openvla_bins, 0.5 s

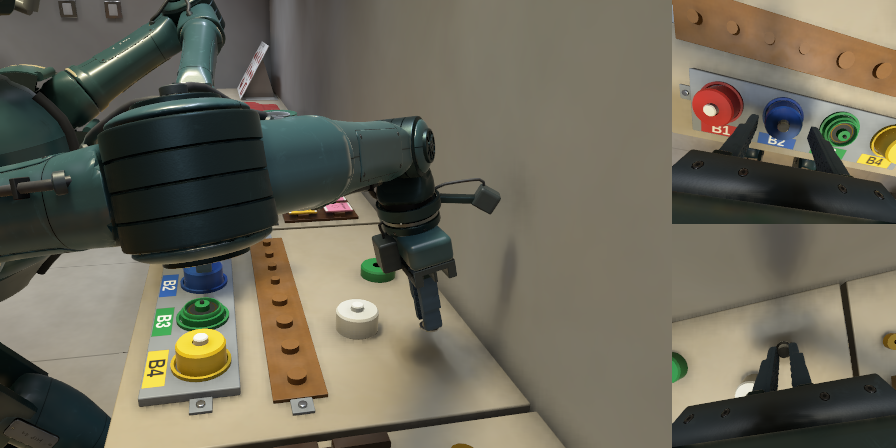R 110 107 643, 22 89 40, 22 36 -91, 15. L -192 41 781, -2 93 37, 22 36 -91, 69. Base. Camera 391, 2 -93 -37

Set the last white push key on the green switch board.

39 110 140 128 128 128 25 202 105 136 128 129 129 160 128 128 128
